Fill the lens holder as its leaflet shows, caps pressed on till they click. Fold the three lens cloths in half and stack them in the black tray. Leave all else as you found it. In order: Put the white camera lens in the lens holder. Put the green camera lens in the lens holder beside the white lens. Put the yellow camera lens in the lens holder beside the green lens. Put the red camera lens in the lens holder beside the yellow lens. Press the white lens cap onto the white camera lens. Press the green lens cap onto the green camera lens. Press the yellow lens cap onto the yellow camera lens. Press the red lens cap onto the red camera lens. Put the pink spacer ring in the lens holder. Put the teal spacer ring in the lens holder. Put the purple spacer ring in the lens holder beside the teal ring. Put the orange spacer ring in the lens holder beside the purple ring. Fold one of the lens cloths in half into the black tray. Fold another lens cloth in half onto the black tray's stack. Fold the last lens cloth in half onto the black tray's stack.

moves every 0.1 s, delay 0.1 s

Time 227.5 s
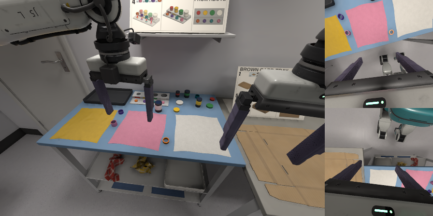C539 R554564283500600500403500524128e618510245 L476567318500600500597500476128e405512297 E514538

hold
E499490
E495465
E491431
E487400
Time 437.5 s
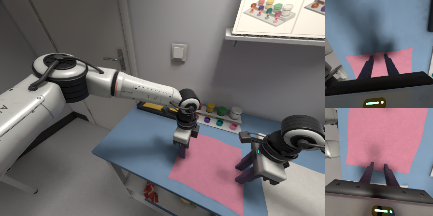C540 R574623291492600504544500590039e634539240 L526623315508600496544500590040e450533307 E508540

hold
R500502499499500500497
hold
hold
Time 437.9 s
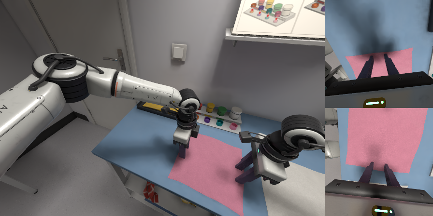C540 R574623291492600504544500590041e634538240 L526623315508600496544500590040e450533307 E508540

R500502500500500500490 L500502500500500500490
L500502500500500500490
L500502500500500500490
hold
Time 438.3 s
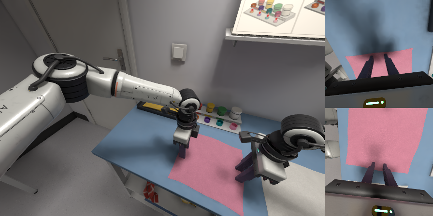C540 R574623291492600504544500590031e634538240 L526623315508600496544500590040e450533307 E508540

hold
hold
R500502499500500500493 L500502500500500500492
hold
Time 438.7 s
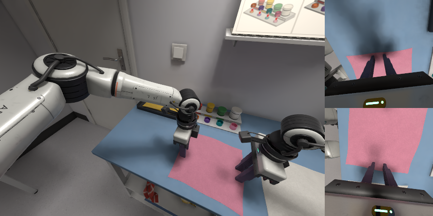C540 R574623292492600504544500590031e634538240 L526623315508600496544500590031e450533307 E508540

R500502500
hold
hold
hold
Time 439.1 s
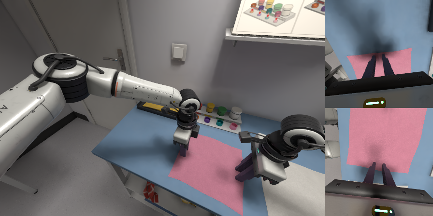C540 R574623291492600504544500590025e634538240 L526623315508600496544500590024e450532307 E508540

R500502500500500500491 L500502501500500500493
hold
R501502500500500500503
L500502500500500500504
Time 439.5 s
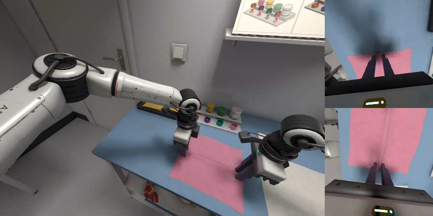C540 R574623291492600504544500590016e634538240 L526623315508600496544500590024e451532307 E508540

hold
L500502500
hold
R500502500500500500491 L500502500500500500491
R500502500500500500491 L500502500500500500491
R500502499500500500491 L500502500500500500491
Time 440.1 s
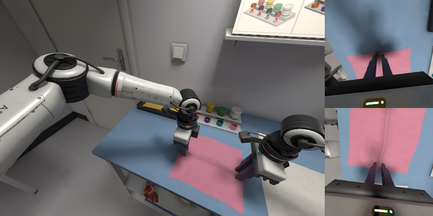C540 R574623292492600504544500590019e634538240 L526623315508600497544500590018e451532307 E508540

hold
hold
L499502500499500500504
R501503500500500500495 L499502500499500500495
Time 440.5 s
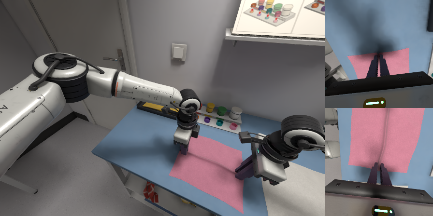C540 R574623291492600504544500590011e634538240 L527623315508600497544499590008e451532307 E508540

R501503500500500500495 L499502500500500500494
R501503500500500500495 L499502500500500500494
L499502500500500501494
hold
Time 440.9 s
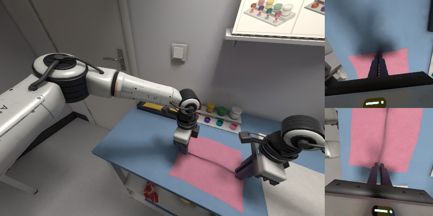C540 R574623291492600504544500590008e634539240 L527623315508600496544499590002e450533307 E508540

hold
hold
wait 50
R501499501 L499499501
R501495501 L499495501500500500500
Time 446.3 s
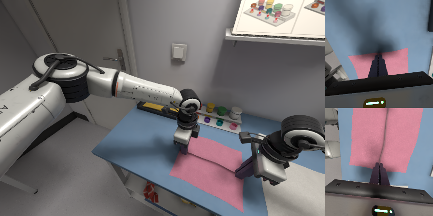C540 R574623291492600504544500590003e634539240 L527623315508600496544500590002e451532307 E508540

R501488501500500500495 L500487501
R500481500501500500500 L500481500501500499500e497485498
R500477500501500499500 L500477500e496482497
R501476500501500499500 L500476500501500500500e496485497
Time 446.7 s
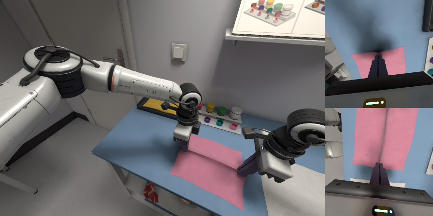C540 R574615291493600506544498590003e634536238 L526615315509600497544498590002e449527306 E508540

R501476500 L500475501501500500500
R500475501501500499500 L500475501501500500500
R500475501 L499475501501500499500
R499476501501500499500e499489499 L499476501501500499500
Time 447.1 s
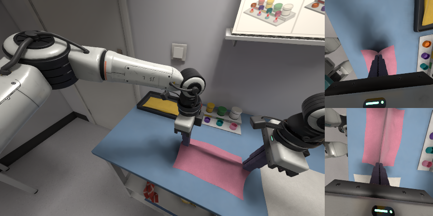C540 R574604292494600507544496590002e634533237 L526604315510600499544496590002e447522305 E508540

R497478502 L497478502501500500500
R494480504501500499500 L494480504502500500500
R492483507502500499500 L491483506
R489485509 L488485509502499499500
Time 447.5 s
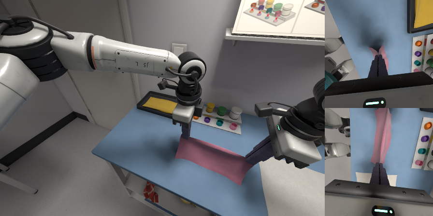C540 R572595293495599509544494590002e633529239 L524595317511599501544494589002e444517303 E508540

R485489512502499499500 L485489511502499499500
R481491514502499499500 L481491513502499499500
R476492517503499499500 L476492516502499499500
R473493520504499499500 L472493519503500499500
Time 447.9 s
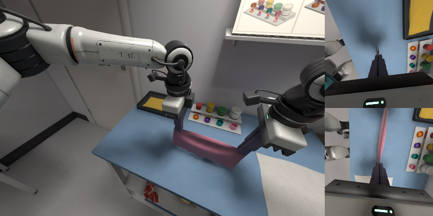C540 R565591298496599512543491590002e629526245 L517591321512599504543491590002e437516303 E508540

R471493522504499498500e478485529 L469493520504499499500
R469492523504499498500 L468493521504499499500
R469492523504499499500 L468492521503499499500
R470492523504499499500 L468493521503499499500
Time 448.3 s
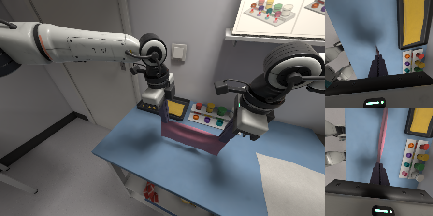C540 R550588309499598517541485590002e617519261 L502588332515598510541484590002e422516300 E508540

R470493523504499499500 L469492521504499499500e474499491
R470493523504499499500 L469493522504499499500e476499490
R471493524504499498500 L471493524504499499500
R473493527505499498500 L473494526505499498500
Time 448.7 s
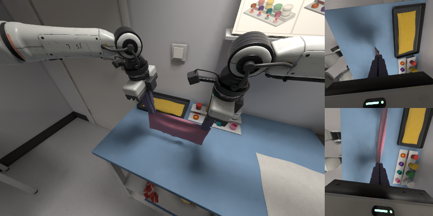C540 R539585318500598522540480589002e608516269 L490585340517597515540479589002e413516297 E508540

R476495529506499498500 L475495528505499498500
R479496530507499498500 L478496529506499498500
R483498533507500497500 L482497531507499498500
R486499534508500497500e476497510 L485499533507500497500
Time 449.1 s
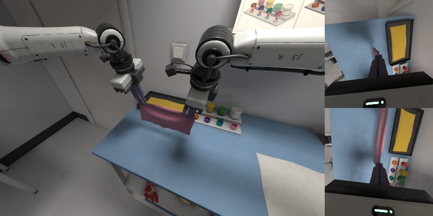C540 R529583331504595530538471588002e595515277 L480582352520595524538470588002e405518294 E508540

R487499534508499497500e478499509 L486500534507500497500
R489499535508500497500e478500508 L488500534508500497500
R491500535508500497500 L491500535508500497500
R493500536509500497500 L493500536508500497500
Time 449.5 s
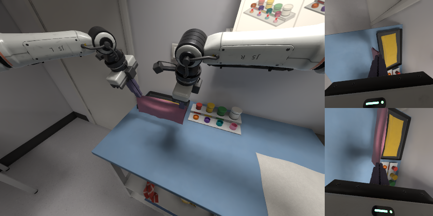C540 R523583346508591540537460584002e584514282 L474583367524591533537459584002e403522294 E508540

R497501536509500497500 L496500536509500497500
R501501536509500497500 L499501535509499496500e504506504
R504501535510499496500 L503501534509499496500e507506506
R507501534510499496500 L506501534509500497500e510506507
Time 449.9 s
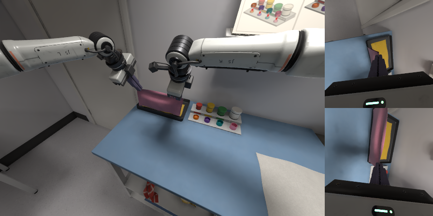C540 R522583362513585551534448578002e575517285 L473583383529585544534448578002e404525296 E508540

R511501534509500496500 L510501533509500497500
R513502533509500497500 L512501532509500496500
R514501532509500497500 L513501532510500496500
R514501531509500496500 L513501531509500496500
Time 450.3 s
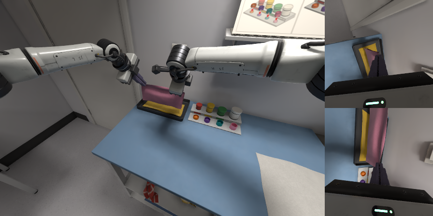C540 R526584376517577562531436571002e572520286 L478583397533577555531436571002e410529300 E508540

R514502530509500496500 L513501530509500496500
R513502529509500497500 L512501529509500497500
R512501526507500497500 L511501526507499497500
R510501522506500497500 L509501522506499497500
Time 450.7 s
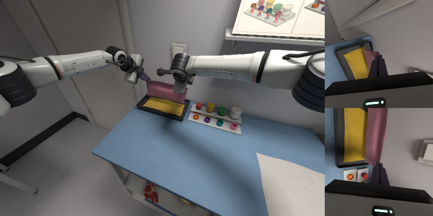C540 R532584390521567571527426562002e568525288 L484584411537567564527426562002e419535304 E508540

R508501517505500498500 L507501517505500498500
R506501513504500498500 L506500514504500499500
R504499509503500499500 L504500510503500499500
R502500505 L502500505502500499500
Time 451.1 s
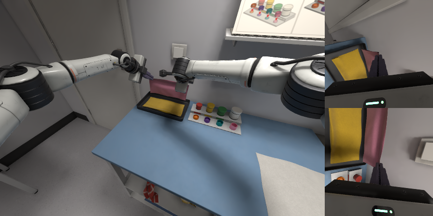C540 R535585396523562575525422558002e567528289 L486584417539563568525422558002e424538306 E508540

R501500502501500500500 L500500502
hold
hold
hold
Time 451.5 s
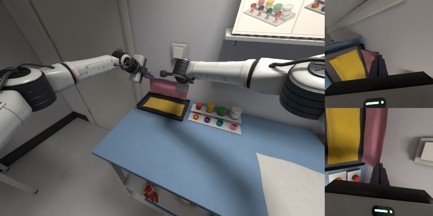C540 R535585397523561575525421557002e567528289 L487584418539562568525421557002e425539306 E508540

hold
hold
hold
hold
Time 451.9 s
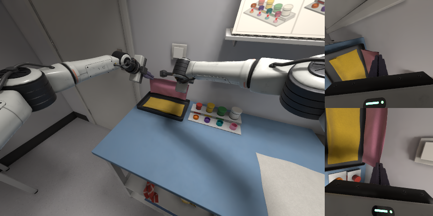C540 R535585397523562575525421557002e567528289 L487584418539562568525421557002e425539306 E508540

hold
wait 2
R501504502 L501504502
R502508504 L502508504
R502512505 L502512505
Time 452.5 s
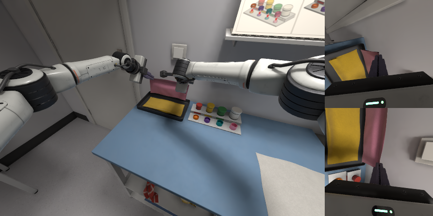C540 R536586398523562575525421557002e566529289 L487586419539562568525421557002e425539306 E508540

R503512505 L502512505
R501512502 L501512502
R499510498 L500510498
R497509494 L497509495
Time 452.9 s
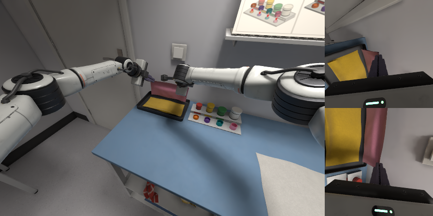C540 R536591399523562575525421557002e565533290 L487591420539562568525421557002e427543307 E508540

R497509492 L496509492
R496509490498500500500 L495510490499500501500
R496509489497500501500 L495509489498500501500
R495510489497500501500 L495509488497500501500
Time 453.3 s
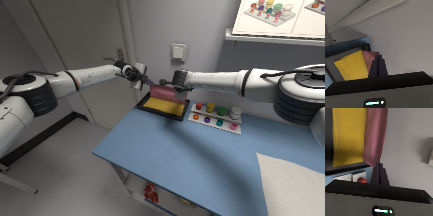C540 R534595395523563575525422558002e566533290 L486595416539562568525422557002e423543306 E508540

R495511488498500501500 L495511488497500501500
R495512488498500501500 L495511489497500501500
R495512488497500501500 L495512488497500501500
R495513488497500501500 L495512488498500501500
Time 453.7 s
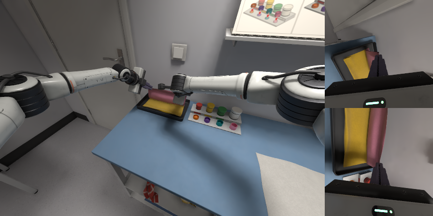C540 R532600389521566572526425561002e568533290 L483600410538566565526425561002e418543304 E508540

R495512488497501501500 L495513488498500501500
R495513488497500501500 L495513488497500501500
R495513489497500501500 L495514488497500501500
R496514489498500501500 L495514489497500501500e494499498
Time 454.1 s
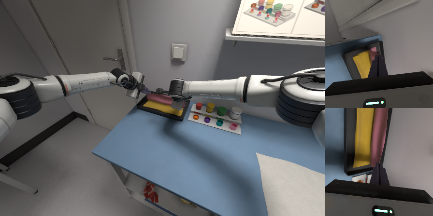C540 R530605385521569569527428564002e568534290 L481605406537569563527427563002e415543303 E508540

R495513489498500501500 L495513489497500501500e494499498
R496513489498500501500 L496512490498500501500e495500498
R496513489497500501500 L496513490498500501500
R496511490 L495511490498500501500
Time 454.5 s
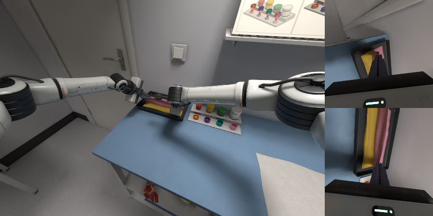C540 R528612379519572567529431566002e569536290 L479612401536571560528430566002e412543302 E508540

R496510491498500501500 L495510490498500501500
R497509492498500501500 L496509491497500501500
R497508492497500501500 L496509492497500501500
R496507491496500501500 L497507492497500502500
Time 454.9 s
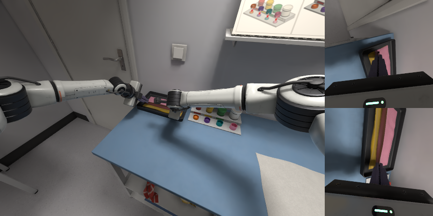C540 R526616376518574564530433568002e569538290 L477616397535574558529433568002e410544301 E508540

R496505492496500502500 L497505492496500502500
R497503493496500502500e499496500 L498502493496500502500
R498502495497500501500e498496500 L498501495496500501500
R499500497498500501500
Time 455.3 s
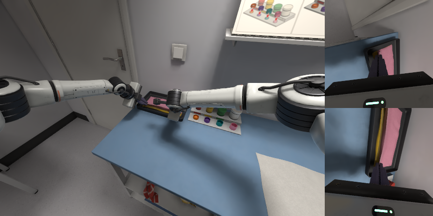C540 R525617373517578560531438572002e569536290 L476617394533578553531438572002e410543301 E508540

hold
L500501500
R500500501
hold
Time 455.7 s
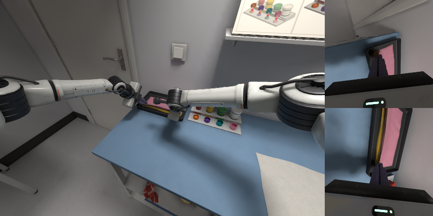C540 R525617373516579560531439572002e570536290 L476617394533578553531438573002e410543301 E508540

hold
R500500500500500500512 L500499500500500501512
hold
hold
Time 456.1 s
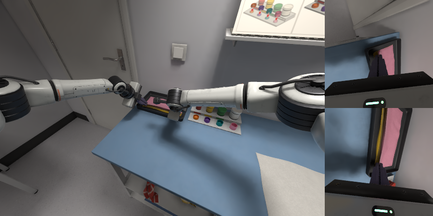C540 R525617373516579560531439572002e570536290 L476617394532579553531439573002e410543301 E508540

hold
hold
hold
hold
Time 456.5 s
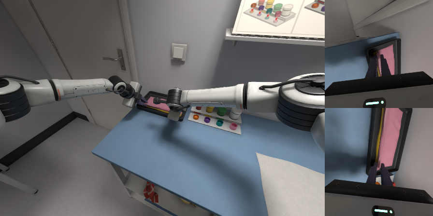C540 R525617373516579560531439572014e570536290 L476617394532579553531439573014e410543301 E508540

hold
R500499499
R499497498 L499497498
R499493497 L498493496
R498491495 L498491495
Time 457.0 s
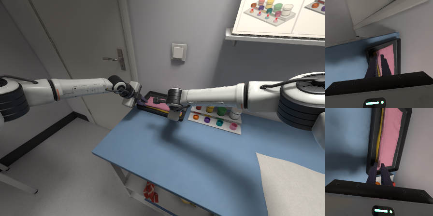C540 R525616372516579560531439572014e570535290 L476616393532579553531439572014e409542301 E508540

R497489494 L498490495
R497488494 L497488495
R497486494498500501508 L497486494498500501508
R497482493493501503500 L497482493493500503500
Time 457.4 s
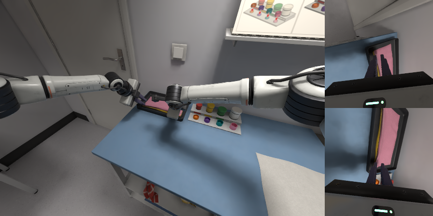C540 R523611370516579560531439573014e571533289 L475611391532579553531439573014e407540300 E508540

R498479492489500504514 L497478493489500504514
R498479493488500504500 L498479493489500505500
R497483494490500504510 L498483494490500504500
R497488497493500503500 L499488496493500503500
